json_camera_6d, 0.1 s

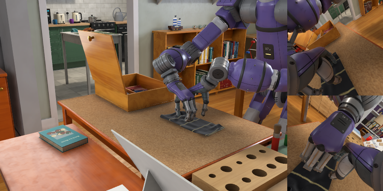R 162 79 1134, 1 95 30, 65 22 -73, 47, tips 15 16 124, 21 78 125, 4 78 126, -13 79 122. L 220 63 1181, 1 95 30, 64 23 -73, 47, tips 15 -16 124, 21 -78 125, 4 -78 125, -12 -78 121. Base. Camera 1239, -1 -95 -30
{"right": {"position": [0.162, 0.079, 1.134], "rotation": [0.762, -0.202, 0.615, 0.648, 0.222, -0.729], "gripper": 0.047, "thumb": [0.015, 0.016, 0.124], "index": [0.021, 0.078, 0.125], "middle": [0.004, 0.078, 0.126], "ring": [-0.013, 0.079, 0.122]}, "left": {"position": [0.220, 0.063, 1.181], "rotation": [0.766, -0.200, 0.611, 0.643, 0.226, -0.732], "gripper": 0.047, "thumb": [0.015, -0.016, 0.124], "index": [0.021, -0.078, 0.125], "middle": [0.004, -0.078, 0.125], "ring": [-0.012, -0.078, 0.121]}, "base": [0.000, 0.000, 0.000]}

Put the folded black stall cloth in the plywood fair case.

{"right": {"position": [0.162, 0.087, 1.136], "rotation": [0.762, -0.197, 0.617, 0.647, 0.222, -0.729], "gripper": 0.047, "thumb": [0.015, 0.016, 0.124], "index": [0.021, 0.077, 0.125], "middle": [0.004, 0.078, 0.126], "ring": [-0.013, 0.079, 0.122]}, "left": {"position": [0.220, 0.072, 1.184], "rotation": [0.766, -0.196, 0.612, 0.643, 0.226, -0.732], "gripper": 0.047, "thumb": [0.015, -0.016, 0.124], "index": [0.021, -0.078, 0.125], "middle": [0.004, -0.078, 0.125], "ring": [-0.012, -0.078, 0.121]}, "base": [0.000, 0.000, 0.000]}
